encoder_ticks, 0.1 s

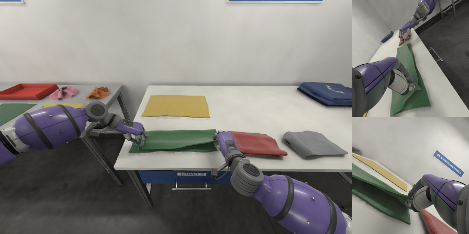R joints 43 52 -49 123 -29 -56 81, 529 -188 844, 61 0 -79, 79 0 61, 0, tips 19 43 123, 21 59 125, 4 58 125, -12 53 122. L joints 95 54 -78 88 111 -56 -59, 520 171 842, 1 -7 -100, -17 98 -7, 0, tips 16 -42 123, 20 -57 126, 4 -56 125, -13 -51 121. Torso joints 397. Base. Head 0 40. Camera 182 0 1287, 76 0 -65, 0 -100 0
2543,2639,1492,3442,1721,1412,2970,0,19,43,123,21,59,125,4,58,125,-12,53,122,3124,2657,1156,3053,3307,1414,1373,0,16,-42,123,20,-57,126,4,-56,125,-13,-51,121,397,0,0,2048,2049,2505

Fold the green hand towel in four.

2531,2636,1488,3432,1700,1420,2985,0,19,65,112,20,42,119,4,51,122,-12,53,122,3119,2644,1153,3036,3307,1394,1340,0,17,-56,117,20,-45,121,5,-50,123,-13,-51,121,398,0,0,2048,2049,2505
